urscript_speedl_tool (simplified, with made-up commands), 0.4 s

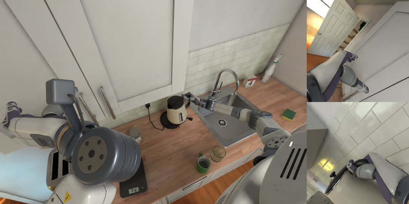R 148 790 743, -97 6 -24, -24 -24 94, 0, tips 54 59 103, 20 41 65, 6 40 64, -10 37 58, -23 36 55. L -250 209 217, -41 16 90, 91 3 41, 96, tips 15 12 123, 21 -106 124, 4 -106 125, -13 -107 122, -28 -104 102. Base. Camera 1022, -5 73 68, 100 7 0

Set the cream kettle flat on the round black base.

right: speedl(in_tool([-0.058, 0.034, 0.030, -0.39, 0.24, 0.13]), a=5)
right: rq_move(255)
right: set_thumb([0.000, 0.000, 0.000])
right: set_index([0.002, 0.000, 0.000])
right: set_middle([0.000, 0.000, 0.000])
right: set_ring([0.000, 0.000, 0.000])
right: set_little([0.000, 0.000, 0.000])
left: speedl(in_tool([0.000, 0.000, 0.000, 0.00, 0.00, 0.00]), a=5)
left: rq_move(0)
left: set_thumb([0.000, 0.000, 0.000])
left: set_index([0.000, 0.000, 0.000])
left: set_middle([0.000, 0.000, 0.000])
left: set_ring([0.000, 0.000, 0.000])
left: set_little([0.000, 0.000, 0.000])
set_base([0.000, 0.000, 0.000])
